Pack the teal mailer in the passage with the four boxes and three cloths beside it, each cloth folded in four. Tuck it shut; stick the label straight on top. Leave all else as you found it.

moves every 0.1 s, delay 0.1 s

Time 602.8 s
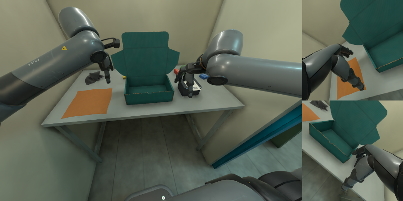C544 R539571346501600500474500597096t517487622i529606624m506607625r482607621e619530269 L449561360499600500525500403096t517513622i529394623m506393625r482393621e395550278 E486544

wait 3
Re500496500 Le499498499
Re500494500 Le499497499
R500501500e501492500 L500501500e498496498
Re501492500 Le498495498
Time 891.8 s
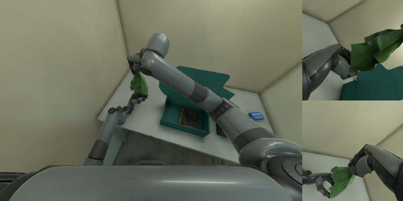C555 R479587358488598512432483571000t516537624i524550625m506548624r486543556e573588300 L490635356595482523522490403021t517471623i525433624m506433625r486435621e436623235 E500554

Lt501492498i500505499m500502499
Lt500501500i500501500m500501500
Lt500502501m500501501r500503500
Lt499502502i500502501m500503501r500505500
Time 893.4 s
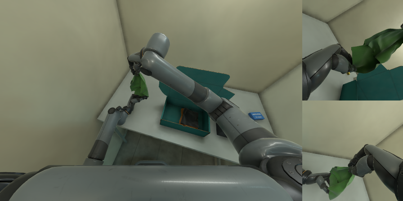C555 R479587358488598512432483571000t516537624i524550625m506548624r486543556e573588300 L490635356595482523522490403000t516462625i524448626m506448626r487452621e436623235 E500554

Lt503479492i499513495m500507497
hold
Lm500506497
hold
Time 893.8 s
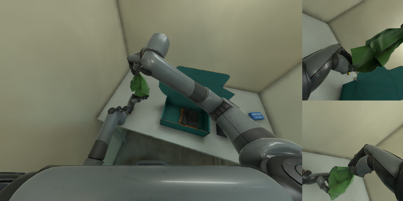C555 R479587358488598512432483571000t516537624i524550625m506548624r486543556e573588300 L490635356595482523522490403000t515460625i524448625m506450625r487452621e436623235 E500554

hold
hold
hold
hold
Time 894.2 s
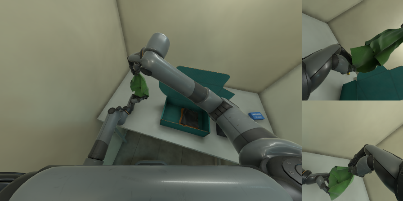C555 R479587358488598512432483571000t516537624i524550625m506548624r486543556e573588300 L490635356595482523522490403000t515461625i524448625m506450625r487452621e436623235 E500554

hold
hold
hold
hold
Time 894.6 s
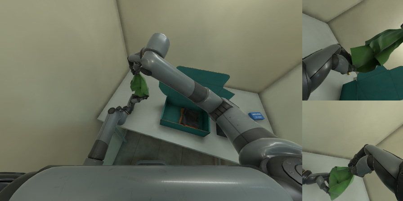C555 R479587358488598512432483571000t516537624i524550625m506548624r486543556e573588300 L490635356595482523522490403000t515460625i524448625m506450625r487452621e436623235 E500554

hold
hold
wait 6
R503502500 L494497501500499506500e481497501
R506504500501501500500 L487494501500498512500e463493500
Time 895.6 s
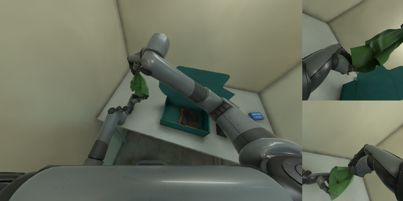C555 R479587358488598512432483571000t516537624i524550625m506548624r486543556e573588300 L490635356596483524522490403000t515460625i524448625m506450625r487452621e436623235 E500554

R506505499 L484493500501498515500
R506505499 L485494499500498516500
R507505500501500501500 L486493500500498516500
R507505500501501501500 L487491500501498514500
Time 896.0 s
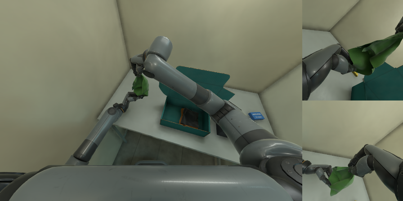C555 R482589358488598514433482572000t516537624i524550625m506548624r486543556e575590299 L483634356596505527527496404000t514460625i524448625m506450625r487452621e418618236 E500554

R507505499 L487492500501497514500
R508505499500501501500 L486493500501497515500
R507505500501501501500 L486493500501497516500
R506505500 L485494501501497516500
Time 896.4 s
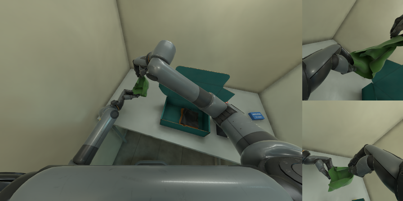C555 R485591358486598515434480573000t516537624i524550625m506548624r486543556e577592296 L477631356592526530530503405000t514460624i524448625m506450625r487452621e420619232 E500554

R506505500501500500500 L485494501500497515500
R507505500501500501500 L487493501500497515500
R507505499501501501500 L488492501501498516500
R507505499 L489491501501498516500
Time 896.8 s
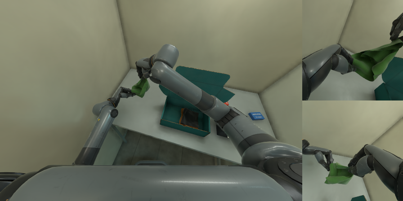C555 R488593358486598516435478573000t516537624i524550625m506548624r486543556e580594294 L470629357582546534533511406000t514460624i524448625m506450625r487452621e426620229 E500554

R506505500 L490489501500498515500
R506505500501501501500 L491489502500497515500
R506505500 L492487502501497515500
R506506499 L494487501501498515500
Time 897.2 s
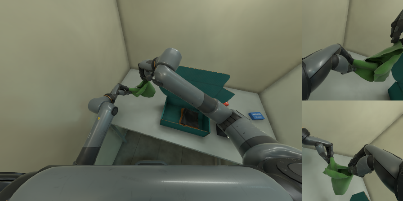C555 R491595358485597518436477573000t516537624i524550625m506548624r486543556e583595291 L465625358568563537533519407000t514460624i524448625m506450625r487452621e428621230 E500554

R505506499501500501500 L494486502500498515500
R504507500501501501500 L494485502500497516500
R504507500 L494485502500497516500
R503507499501501500500 L495485502500497515500
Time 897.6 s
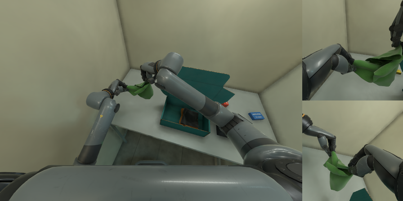C555 R493598358484597519437475574000t516537624i524550625m506548624r486543556e585597288 L462619358550577539531527409000t514460624i524448625m506450625r487452621e428621234 E500554

R503508499 L495485502501498515500
R503508499501500501500 L496485502501498515500
R502508499 L497485502500498516500
R502508499501501501500 L498485502500498516500
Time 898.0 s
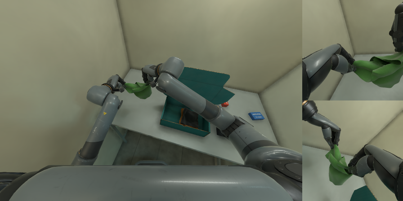C555 R494601357483597520437474574000t516537624i524550625m506548624r486543556e586599286 L459613359530586541527534410000t514460624i524448625m506450625r487452621e427621240 E500554

R503508499 L499485502500497515500
R502507499 L500485501500497515500
R502508499501501501500 L501484501500498515500
R502508499 L501484501500498516500
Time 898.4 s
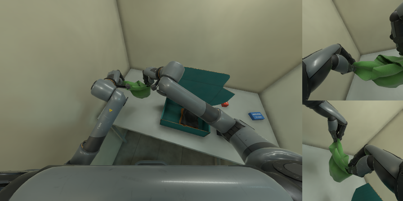C555 R495605357483596521438473574000t516537624i524550625m506548624r486543556e587600283 L458606360508590542522539411000t514460624i524448625m506450625r487452621e426620248 E500554

R502508499 L502485501500498516500
R503508499501500500500 L502485501500498515500
R503508499501501501500 L502485502501497515500
R502508499501501501500 L502485502501497515500
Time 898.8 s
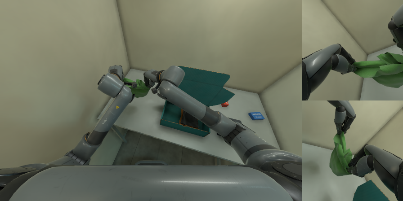C555 R496608357482596523439471574000t516537624i524550625m506548624r486543556e588602280 L458599360486590542515544412000t514460624i524448625m506450625r487452621e425618257 E500554

R502508499 L501485501500498515500
R502507499501501500500 L501485501500498514500
R502505499 L501491501500498509500
Rt502518494
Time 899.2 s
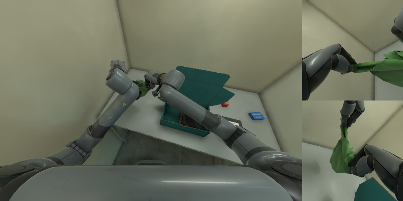C555 R496611356481595524441470575000t516537624i524550625m506548624r486543556e588604278 L458593361466584542509547412000t514460624i524448625m506450625r487452621e425615265 E500554

L499499500500500501500
R500500500
hold
hold
